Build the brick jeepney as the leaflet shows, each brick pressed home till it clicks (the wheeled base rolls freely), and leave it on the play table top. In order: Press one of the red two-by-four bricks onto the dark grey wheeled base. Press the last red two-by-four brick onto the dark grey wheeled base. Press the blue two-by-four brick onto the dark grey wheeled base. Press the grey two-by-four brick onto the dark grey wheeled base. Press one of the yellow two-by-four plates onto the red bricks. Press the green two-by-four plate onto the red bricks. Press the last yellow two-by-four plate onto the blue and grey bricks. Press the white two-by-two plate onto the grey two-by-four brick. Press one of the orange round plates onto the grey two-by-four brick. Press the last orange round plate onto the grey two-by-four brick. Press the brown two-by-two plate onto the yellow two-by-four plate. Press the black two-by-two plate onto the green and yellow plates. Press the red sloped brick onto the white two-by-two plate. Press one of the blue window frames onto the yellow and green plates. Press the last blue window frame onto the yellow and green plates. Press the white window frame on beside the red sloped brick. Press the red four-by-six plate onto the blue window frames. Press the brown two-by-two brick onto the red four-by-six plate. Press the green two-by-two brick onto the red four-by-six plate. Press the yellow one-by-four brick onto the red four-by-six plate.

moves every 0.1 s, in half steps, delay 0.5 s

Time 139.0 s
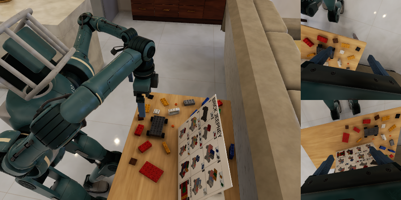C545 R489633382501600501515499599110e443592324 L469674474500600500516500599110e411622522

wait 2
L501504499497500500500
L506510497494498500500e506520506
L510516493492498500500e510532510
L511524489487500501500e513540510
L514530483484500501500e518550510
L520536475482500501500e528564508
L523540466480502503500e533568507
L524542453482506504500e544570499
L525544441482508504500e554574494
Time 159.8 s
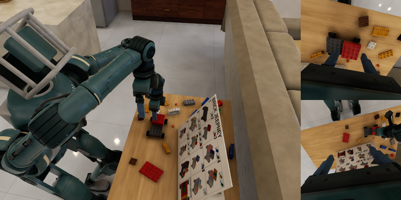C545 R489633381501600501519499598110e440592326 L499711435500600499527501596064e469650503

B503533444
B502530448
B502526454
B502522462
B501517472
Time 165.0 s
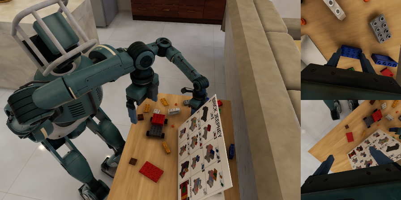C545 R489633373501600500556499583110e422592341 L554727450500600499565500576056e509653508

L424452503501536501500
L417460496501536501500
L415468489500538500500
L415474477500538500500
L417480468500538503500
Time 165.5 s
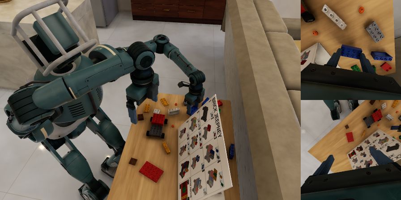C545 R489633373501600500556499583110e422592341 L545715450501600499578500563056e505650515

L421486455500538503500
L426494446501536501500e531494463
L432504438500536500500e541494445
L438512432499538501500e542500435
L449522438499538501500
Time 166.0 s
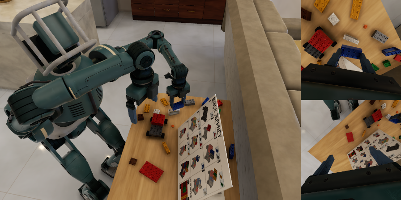C545 R489633373501600500556499583110e422592341 L522705447501600499595499532056e501648519

L460528443500536500500
L473530462500528500500
L486526480499520501500
L496514493
L499504499500502500500
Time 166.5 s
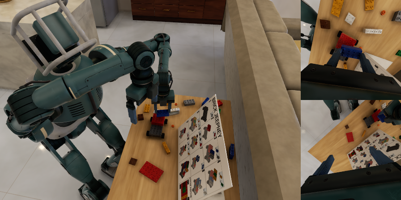C545 R489633373501600500556499583110e422592341 L503706431500600499600500497056e512648504

hold
hold
hold
hold
hold
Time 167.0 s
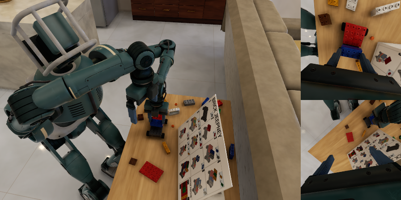C545 R489633373501600500556499583110e422592341 L498712424499600499597501477056e515651498

L501514499
L501524499
L500524500
L500516500
L499510501
L499508501
L499506501
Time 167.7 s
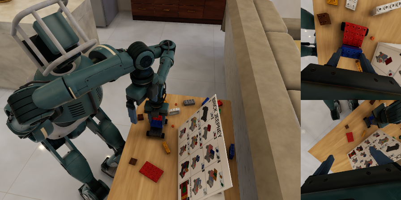C545 R489633373501600500556499583110e422592341 L498714424499600499597500478056e515652497

L499508501
L500516503
L501522504
L501532507
L503538508
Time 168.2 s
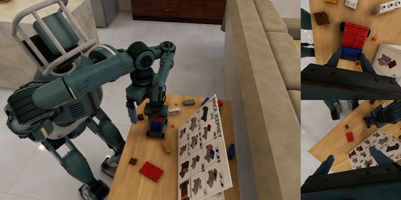C545 R489633373501600500556499583110e422592341 L498717424499600499597500478056e515653497

L501538507
L503534506
L501520504
L500504500
L501500499
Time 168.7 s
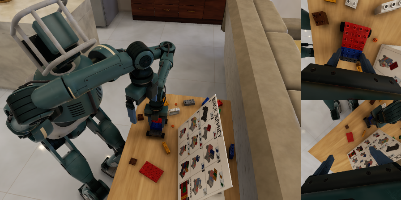C545 R488633373501600500556499583110e422592341 L498719425499600498597500478057e514654498

hold
L500500500
hold
hold
L500500500
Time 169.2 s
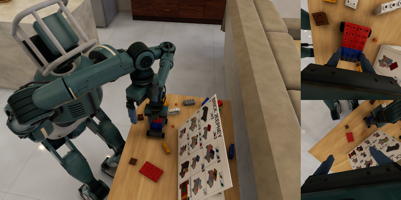C545 R489633373501600500556499583110e422592341 L498719425499600499597500477057e514654498

L500500500501500501510
L500500500501500501508
hold
hold
hold
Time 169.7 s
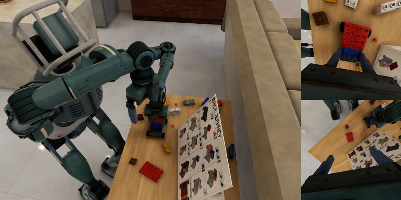C545 R489633373501600500556499583110e422592341 L498719425499600499597500478056e514654498

hold
L504486504
L513474513499500499507
L535472532499496499500e482478544
L554476554500492500500
L568484568500490500500
L574492573500486500500
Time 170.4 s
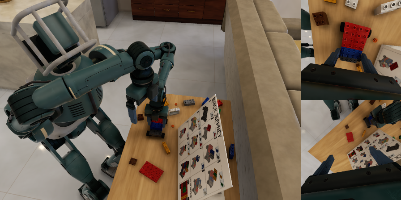C545 R489633373501600500556499583110e422592341 L498718425499600500597501478064e514653498

L575498575500482500500
L575502575500480500500
L575508575501480499500
L575512575501480499500
L575516575500480500500
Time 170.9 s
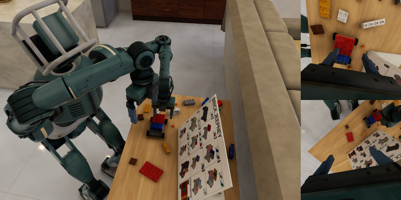C545 R489633373501600500556499583110e422592341 L511712437499600499599500484071e505649514

L575522572500480500500
L569530569501484499500
L559534559501488499500
L542532542500492500500
L525526523500496500500
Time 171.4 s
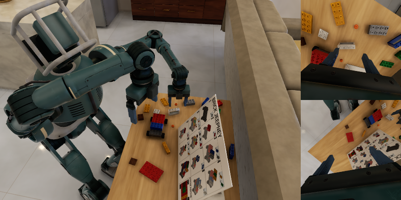C545 R489633373501600500556499583110e422592341 L531714458500600499600500503071e496649525

L511516511501498499500
hold
hold
hold
hold
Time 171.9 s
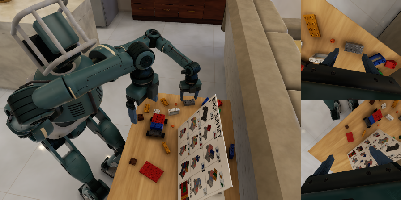C545 R489633373501600500556499583110e422592341 L547722473499600499599501515071e496650525

L499510499500500500490
L499518499
L500518500
L500512500
hold
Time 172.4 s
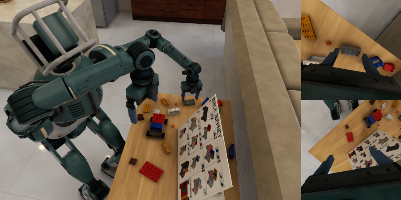C545 R489633373501600500556499583110e422592341 L548723474500600499599500515071e496650525

hold
L501500501499500499460
L501500501500500500460
L500500500500500500460
L500500497500500500490
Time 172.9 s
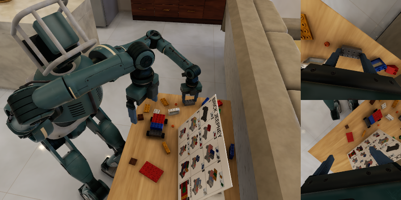C545 R489633373501600500556499583110e422592341 L548727474500600499599500515061e496651525

L500500500500500500490
L500500500500500500490
hold
hold
hold
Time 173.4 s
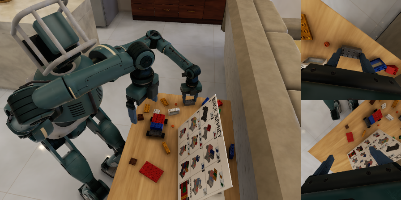C545 R489633373501600500556499583110e422592341 L548727474500600499599500515056e496651525

hold
L494480494
L487460487
L472444469500504500500
L455440449500508500500
L445442436500510500500
L439452431500512503500
Re500500500 L436464428500514503500e521492479
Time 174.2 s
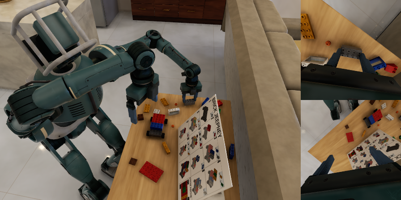C545 R489633373501600500556499583110e422592341 L546722473501600499599500515056e495650525

L433472425500516500500
L432476424500518500500
L431482425500518503500
L432488424499518501500
L432494424500518500500e544496439
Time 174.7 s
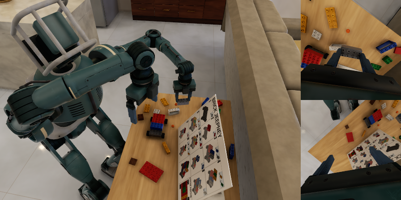C545 R489633373501600500556499583110e422592341 L531709456500600499600500505056e498648523

L431502422500516500500e544498428
L432508424499514501500e541500422
L438520429499512501500
L445528436499510501500
L459532456500506500500
